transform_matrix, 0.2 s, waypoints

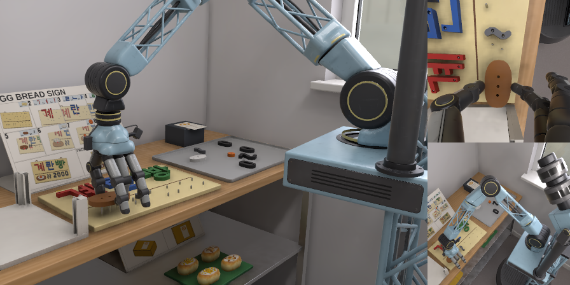R 571 376 67, 1 0 -100, -99 14 -1, 54, tips 0 -41 176, 30 103 172, 0 36 178, -30 102 172. Camera -266 1140 490, 55 -80 -25, -82 -58 3
matrix: -0.140 -0.990 0.009 0.571 -0.990 0.140 0.000 0.376 -0.001 -0.009 -1.000 0.067; gripper: 0.054; thumb: 0.000 -0.041 0.176; index: 0.030 0.103 0.172; middle: 0.000 0.036 0.178; ring: -0.030 0.102 0.172

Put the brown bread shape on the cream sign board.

matrix: -0.140 -0.990 0.008 0.571 -0.990 0.140 0.000 0.377 -0.001 -0.008 -1.000 0.060; gripper: 0.039; thumb: 0.000 -0.037 0.175; index: 0.030 0.103 0.173; middle: 0.000 0.029 0.176; ring: -0.030 0.103 0.172
